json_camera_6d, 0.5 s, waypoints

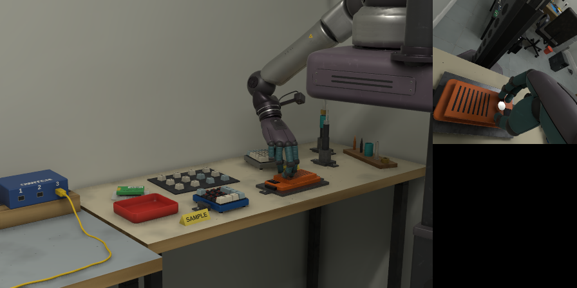R 175 68 1605, 0 97 24, 36 22 -91, 26, tips 15 26 124, 23 68 125, 6 67 125, -10 40 66, -21 39 60. Base. Camera 1311, 0 -97 -24
{"arm": {"position": [0.175, 0.068, 1.605], "rotation": [0.932, -0.089, 0.350, 0.361, 0.222, -0.906], "gripper": 0.026, "thumb": [0.015, 0.026, 0.124], "index": [0.023, 0.068, 0.125], "middle": [0.006, 0.067, 0.125], "ring": [-0.010, 0.040, 0.066], "little": [-0.021, 0.039, 0.060]}, "base": [0.000, 0.000, 0.000]}

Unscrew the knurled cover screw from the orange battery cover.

{"arm": {"position": [0.176, 0.069, 1.606], "rotation": [0.900, 0.100, -0.424, -0.435, 0.212, -0.875], "gripper": 0.019, "thumb": [0.015, 0.029, 0.124], "index": [0.023, 0.064, 0.125], "middle": [0.006, 0.063, 0.125], "ring": [-0.010, 0.040, 0.066], "little": [-0.020, 0.039, 0.059]}, "base": [0.000, 0.000, 0.000]}
